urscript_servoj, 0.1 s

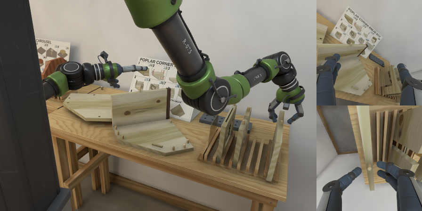R joints 41 30 70 -30 -72 -108, 546 -672 199, 26 -4 -97, 26 97 3, 35, tips 0 -26 146, 12 25 147, -12 25 147. L joints -26 -9 112 75 -32 61, 546 -71 318, 84 -40 -38, -15 -83 54, 126, tips 0 75 145, 12 -74 147, -12 -74 147. Torso joints 828. Base. Camera -421 -355 654, 90 15 -42, 18 -98 2
servoj([0.7185, 0.5266, 1.2264, -0.5193, -1.2555, -1.8932]) # right
rq_move(185) # right
set_thumb([0.000, -0.026, 0.146]) # right
set_index([0.012, 0.025, 0.147]) # right
set_middle([-0.012, 0.025, 0.147]) # right
servoj([-0.4578, -0.1571, 1.9624, 1.3066, -0.5609, 1.0607]) # left
rq_move(0) # left
set_thumb([0.000, 0.075, 0.145]) # left
set_index([0.012, -0.074, 0.147]) # left
set_middle([-0.012, -0.074, 0.147]) # left
set_torso([0.828])
set_base([0.000, 0.000, 0.0000])

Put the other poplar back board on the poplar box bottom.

servoj([0.7162, 0.5213, 1.2362, -0.5198, -1.2598, -1.8929]) # right
rq_move(184) # right
set_thumb([0.000, -0.027, 0.146]) # right
set_base([0.000, 0.000, 0.0001])
